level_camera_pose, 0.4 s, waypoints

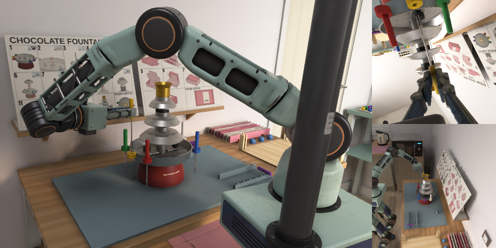R -164 245 900, 57 12 81, -82 1 57, 11. Base. Camera 1358, 1 29 96, 100 -5 0
R459561475557512581418501557011 B500500500

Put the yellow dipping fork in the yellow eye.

R459578475556512582417500556000
